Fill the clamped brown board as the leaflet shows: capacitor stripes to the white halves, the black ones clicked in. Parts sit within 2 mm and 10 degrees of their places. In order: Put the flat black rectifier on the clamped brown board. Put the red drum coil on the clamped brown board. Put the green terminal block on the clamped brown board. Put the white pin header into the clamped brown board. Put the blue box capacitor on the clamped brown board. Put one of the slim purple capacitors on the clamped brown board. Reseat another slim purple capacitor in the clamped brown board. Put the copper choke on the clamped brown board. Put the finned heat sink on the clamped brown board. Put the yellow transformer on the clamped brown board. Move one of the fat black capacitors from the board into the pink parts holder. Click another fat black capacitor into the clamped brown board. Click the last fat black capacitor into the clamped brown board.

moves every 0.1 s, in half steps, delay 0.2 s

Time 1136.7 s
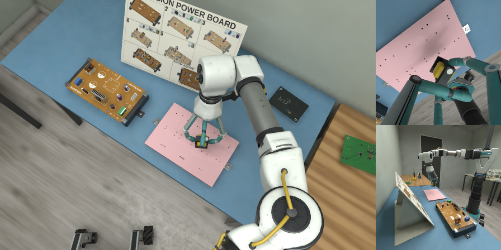C570 R514716323501597477504477403062t500554654i526514700m475514700e538622259

R375494569503392501500
R375496569502392499500
R375496569502390499500
R377496568503390501500
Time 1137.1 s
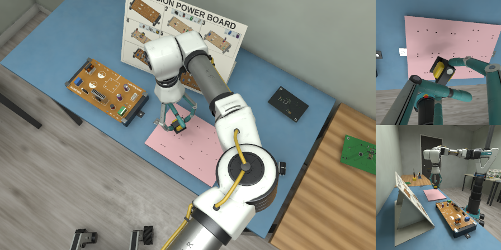C570 R494716336514598483563478426062t500554654i526514700m475514700e523621274

R377496568503390501500e412496553
R379496567503390501500
R380496569502390499500
R380496569503390501500
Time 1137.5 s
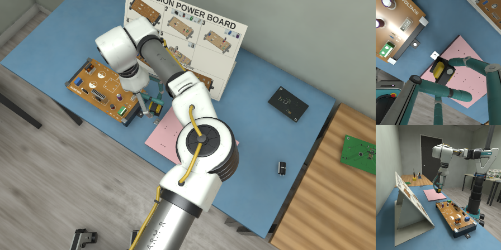C570 R473716349521598496596479481062t500554654i526514700m475514700e507620284

R382500568503390501500
R385504566503392501500
R394522562503400501500
R408540553503414501500
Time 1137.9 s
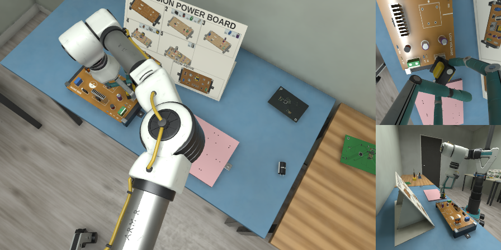C570 R452716363518598510587479544062t500554654i526514700m475514700e492622290

R439548536502442499500
R470542516
R490524503
R498510496
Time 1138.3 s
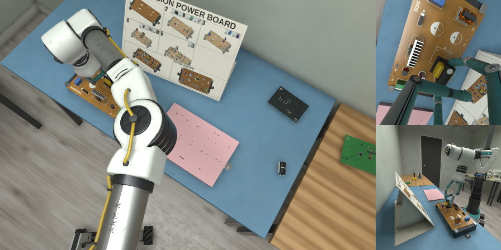C570 R437723372512598517558479579062t500554654i526514700m475514700e483629293

hold
hold
hold
hold
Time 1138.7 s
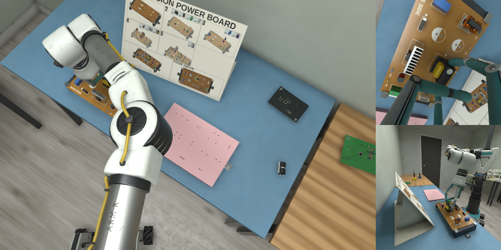C570 R436725372512598518556479580062t500554654i526514700m475514700e483630293

hold
R501496497
hold
hold
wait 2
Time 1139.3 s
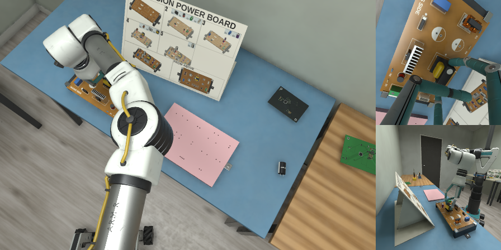C570 R437726372512598518556479580062t500554654i526514700m475514700e483630292

R497500499496500502500
R497504499493500503500
R499510498
R499510498
R500506496
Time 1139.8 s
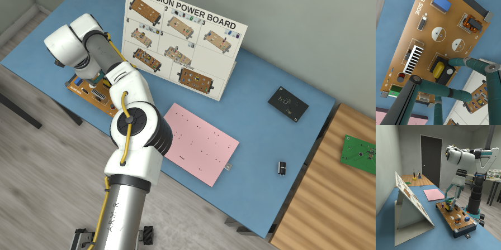C570 R437726372510598516557481580062t500554654i526514700m475514700e482631293

R498500496
hold
hold
R499502498
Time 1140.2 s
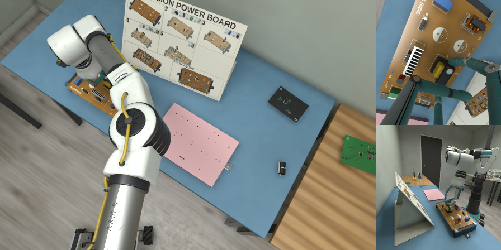C570 R437728372510598515557482580062t500554654i526514700m475514700e482632293

R499504498
R498504496
hold
hold
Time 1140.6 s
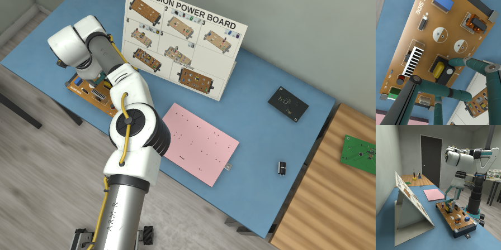C570 R437729372510598515557482580062t500554654i526514700m475514700e481632293

hold
R497498499
R499500498
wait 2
Ri504502500m496502500
hold
Ri504503500m495503500
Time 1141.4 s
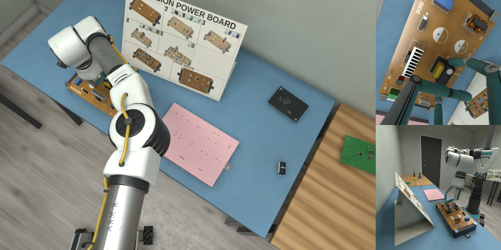C570 R437729372510598515557482580063t500554654i526514699m474515699e481633293

Ri503502500m496502500
Rm498501500
Ri501501500
hold
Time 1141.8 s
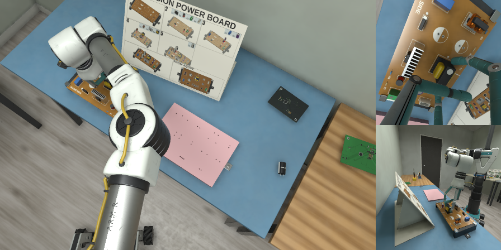C570 R437729372510598515557482580070t500554654i531517699m469518699e481633293

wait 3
R496474497
R496452497498506501500
R492436493491534509500
R486440485484566517500
R482454480479588526500
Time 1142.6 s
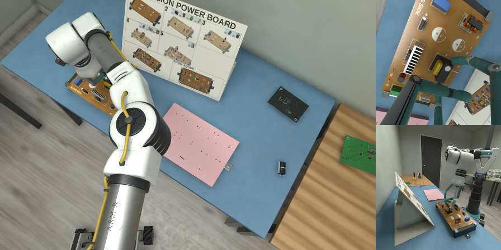C570 R437723372509599513562484577070t500554654i531517699m469518699e482630293

R480468476481596529500
R483478475484596532500
R484482472490598534500
R486488471495598536500e588510476
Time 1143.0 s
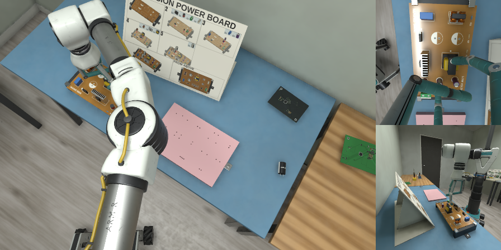C570 R432717368496600500594504534070t500554654i531517699m469518699e483631292

R484492468499598536500
R484496466504598536500
R480498463510598535500
R480498463516596532500
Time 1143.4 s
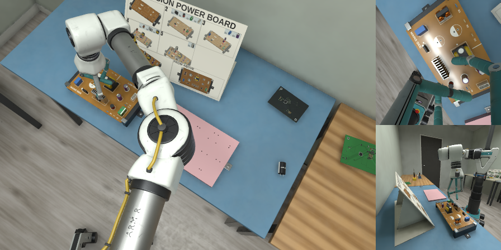C570 R429716363476597507594525476070t500554654i531517699m469518699e500632287

R477498462519592531500
R476500463519586526500
R475500466521582521500e524484486
R474504468521578516500
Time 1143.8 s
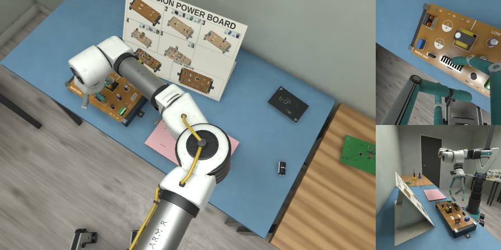C570 R425715359471590533561544435070t500554654i531517699m469518699e514629280

R473510471524576513500
R473516471525576510500
R471526472529582506500
R466532474533590504500
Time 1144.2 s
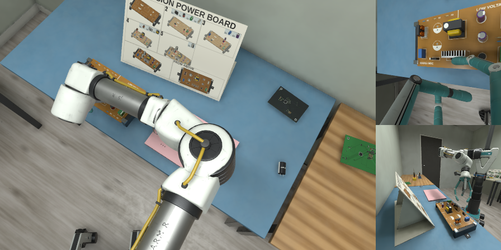C570 R422717355484581556523558422070t500554654i531518699m469518699e511629282

R461542474535594499500e348572553
R461554474535592494500e318580545
R466570476531584490500e307566532
R472588478525574488500e306554515
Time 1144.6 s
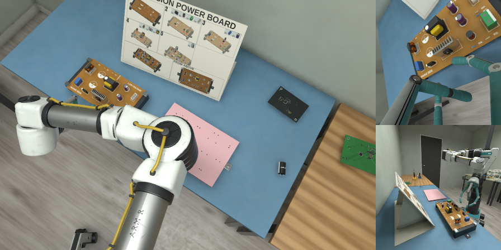C570 R419724352517569570483572433070t500554654i531518699m469517699e488640290

R480574485517552490500e347534505
R489544490511528495500e411520498
hold
hold
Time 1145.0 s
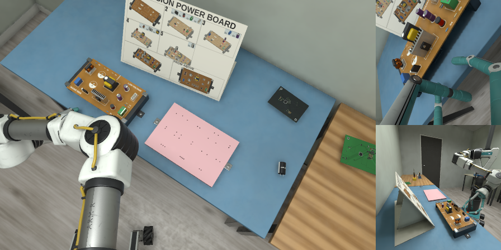C570 R416736349545559567467581451070t500554654i531518699m469518699e461647292

hold
Ri502501500m498501500
hold
hold
